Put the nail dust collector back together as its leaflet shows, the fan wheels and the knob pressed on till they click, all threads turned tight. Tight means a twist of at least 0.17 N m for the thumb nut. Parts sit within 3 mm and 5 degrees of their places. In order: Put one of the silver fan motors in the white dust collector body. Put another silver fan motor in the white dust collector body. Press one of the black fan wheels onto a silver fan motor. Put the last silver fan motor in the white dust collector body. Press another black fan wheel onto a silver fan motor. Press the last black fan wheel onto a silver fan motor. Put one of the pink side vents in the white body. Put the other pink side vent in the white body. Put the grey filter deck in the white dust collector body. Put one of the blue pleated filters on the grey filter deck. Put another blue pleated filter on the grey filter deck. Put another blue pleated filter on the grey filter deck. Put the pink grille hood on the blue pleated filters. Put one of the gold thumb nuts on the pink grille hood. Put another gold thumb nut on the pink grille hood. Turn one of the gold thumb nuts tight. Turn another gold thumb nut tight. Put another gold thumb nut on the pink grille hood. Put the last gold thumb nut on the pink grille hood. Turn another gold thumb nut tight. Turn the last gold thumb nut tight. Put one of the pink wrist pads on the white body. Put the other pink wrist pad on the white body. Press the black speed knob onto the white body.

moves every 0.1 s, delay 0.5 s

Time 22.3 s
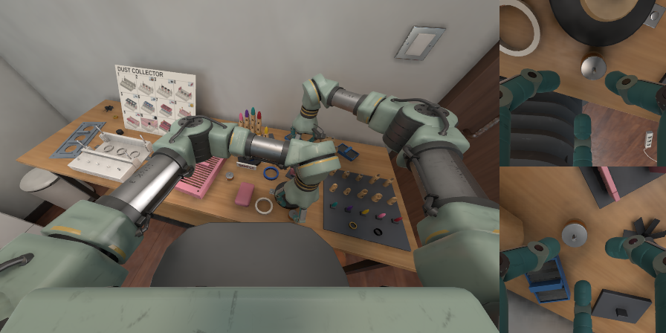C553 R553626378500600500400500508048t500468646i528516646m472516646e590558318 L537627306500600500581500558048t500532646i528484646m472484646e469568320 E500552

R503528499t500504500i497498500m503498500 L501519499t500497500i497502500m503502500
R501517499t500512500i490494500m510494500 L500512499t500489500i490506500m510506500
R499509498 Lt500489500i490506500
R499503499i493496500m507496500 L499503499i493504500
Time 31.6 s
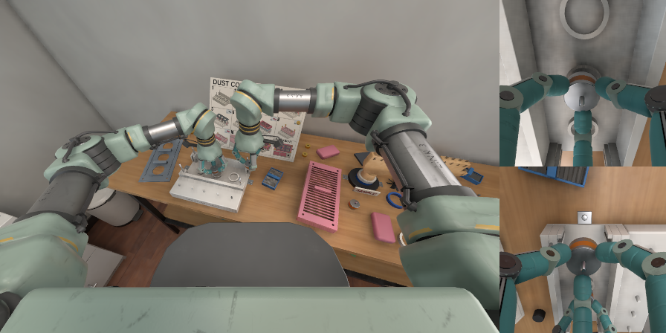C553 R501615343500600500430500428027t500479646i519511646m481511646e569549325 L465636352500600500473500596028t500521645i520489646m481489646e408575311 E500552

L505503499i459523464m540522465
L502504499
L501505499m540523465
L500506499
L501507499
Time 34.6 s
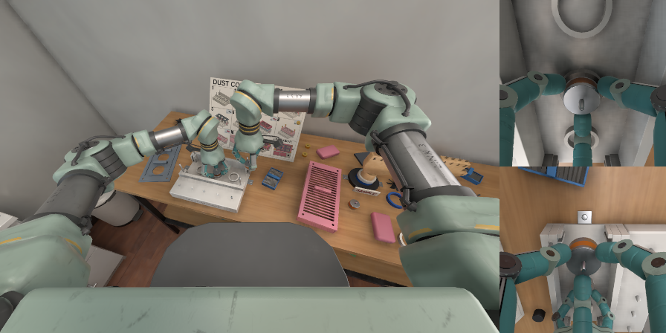C553 R501615344500600500430500428027t500479646i519511646m481511646e569550325 L467640352500600500473500596036t500525645i524487645m477487645e409577311 E500552

R499498499 L490462442500523500500e473479488
R492496500 L489475440500521500500e475489486
R483495502 L490485443499518501500e478494487
R469497505 L492492454499513501500
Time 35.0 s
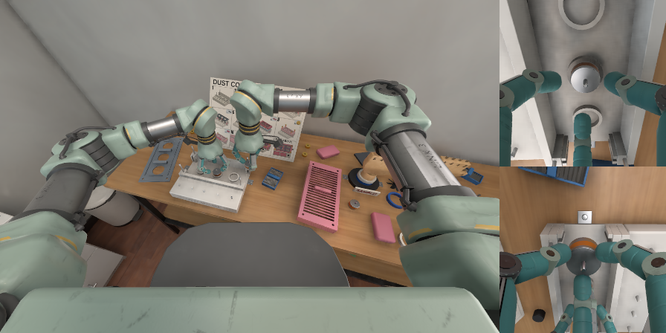C553 R501615343500600500430500428027t500479646i519511646m481511646e569550324 L466628349500600500483500599046t500531646i527485646m473484646e405568312 E500552

R460503508 L494495466499509500500
R457518508 L496497479499506500500
R462533507500500500500
R473545505
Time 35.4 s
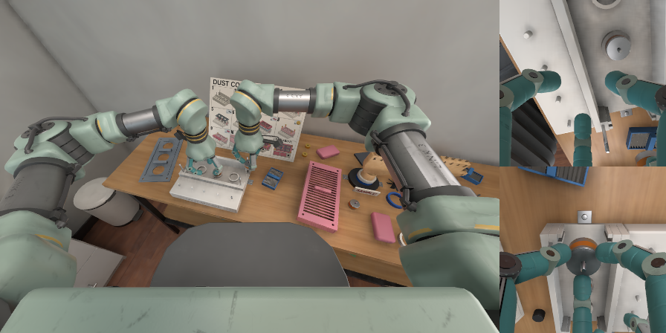C553 R500615344500600500430500428027t500479646i519511646m480511646e567549325 L464617334500600501506499600047t500532647i527484646m473484646e397563308 E500552

R485550502
R494544500
R498534499
R500520499
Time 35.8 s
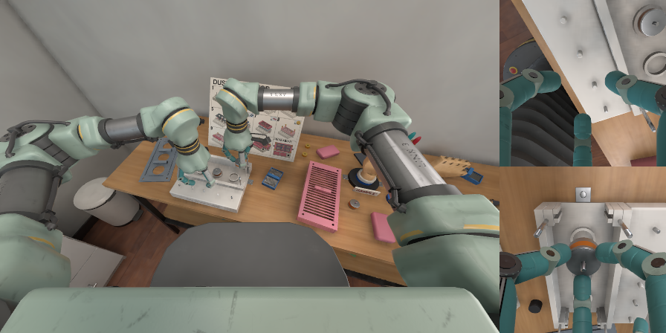C553 R489617346500600500430500428027t500479646i519511646m480511646e555552326 L462615324500600500516500599047t500532647i527484646m473484646e394562306 E500552

hold
hold
hold
hold
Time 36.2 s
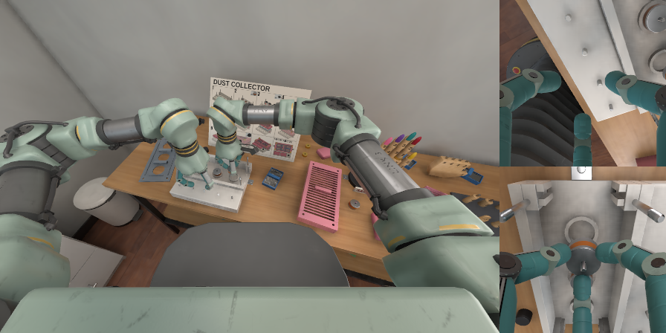C553 R484631347501600500430500428027t500479646i519511646m480511646e549561324 L462615323500600500517500599047t500532647i527484646m473484646e394562305 E500552

hold
hold
hold
hold
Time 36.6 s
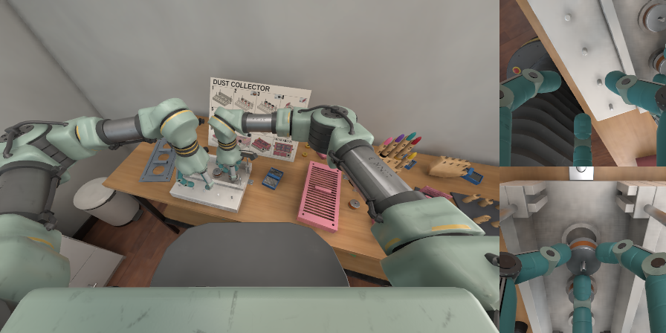C553 R483635347500600500430500428027t500479646i519511646m480511646e549563324 L462615323500600500517500599047t500532647i527484646m473484646e394562305 E500552

R502498499
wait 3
R504499499t500514494i481489490m520491490
R506499499t500525486i469482477m533483477
R507501499t500533478i460477464m541478464
R505502499t500526482i470483472m530482472
R503504499t500520487i475487479m524486479
R501505499t500491506i506505507m493504507
Rt500505498i490496497m509494496
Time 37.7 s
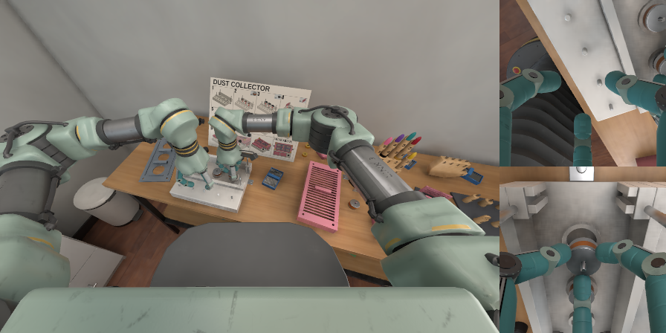C553 R484635347500600500430500428025t500480645i518510645m482510645e550563324 L462615323500600500517500599047t500532647i527484646m473484646e394562305 E500552

R501499499t500508496i488495495m511494494
Rt500511494m515493490
Rt500511496i489496496m514494493
Rt500506498i494498499m509496497
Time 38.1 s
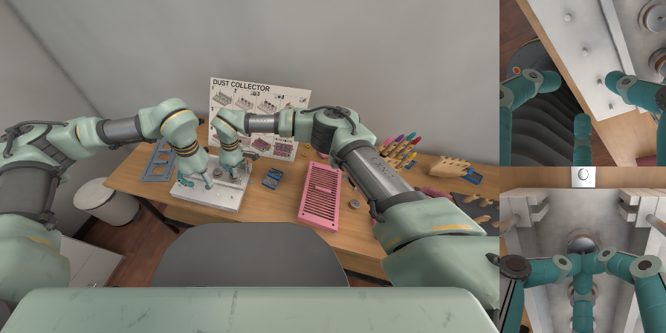C553 R485636347500600500430500428000t500493641i505502638m495503639e550563324 L462615323500600500517500599047t500532647i527484646m473484646e394562306 E500552

Rt500502499i497500500m504499498
hold
Rt500497500i503503502m499502499
Rt500486502i514510505m488508502
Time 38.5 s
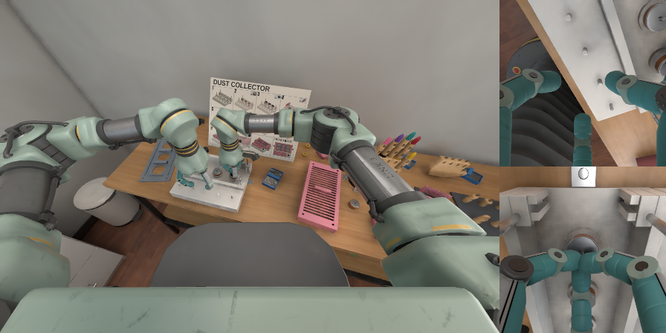C553 R485635348500600500430500428000t500491643i505501639m494502641e550563325 L462615323500600500517500599047t500532647i527484646m473484646e394562306 E500552

Rt500479503i522514506m481512504
Rt500482502i524515506m482511503
Ri516510503
Ri506504501
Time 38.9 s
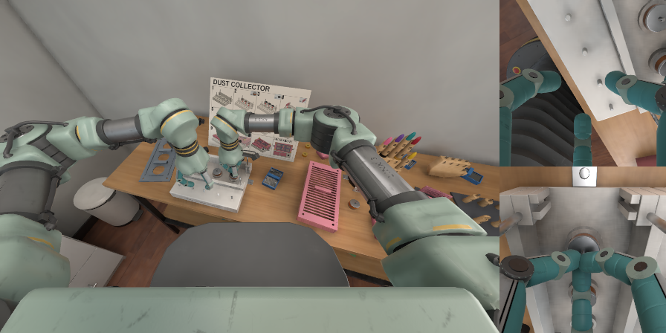C553 R485635348500600500430500428000t500490644i505501640m492503643e550563325 L462615323500600500517500599047t500532647i527484646m473484646e394562306 E500552

hold
hold
hold
R502503499
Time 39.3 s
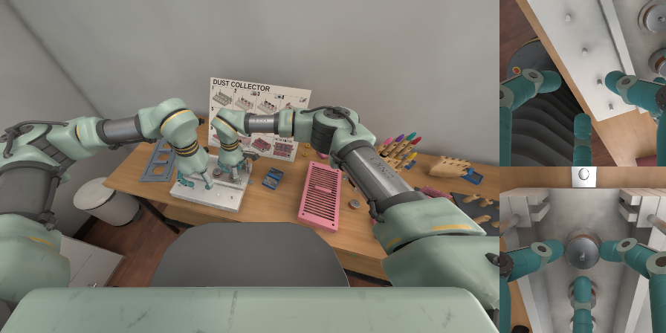C553 R485636347500600500430500428045t500469646i527515646m474515646e550563324 L462615323500600500517500599047t500532647i527484646m473484646e394562305 E500552

R502507499
R502510498
R502510498t500504500i497498500m503499500
R502507498t500512500i490494500m510495500
R501505499i490494500
R501502499t500507500i490494500m509495500
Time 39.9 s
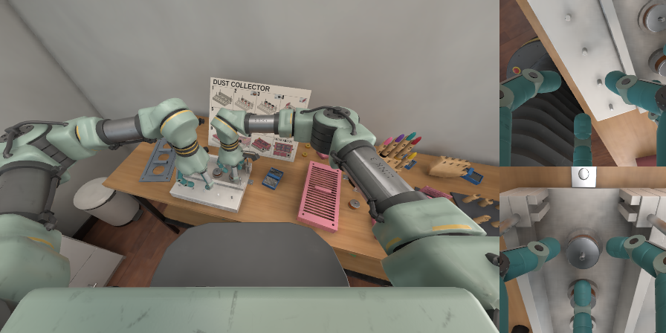C553 R485636347500600500430500428048t500468646i528516647m472516646e551564324 L462615323500600500517500599047t500532647i527484646m473484646e394562305 E500552

Rt500502498i497498498m503498498
Rt500508496i490494494m509494495
Rt500514493i484491490m515491491
Ri483491491m516491492
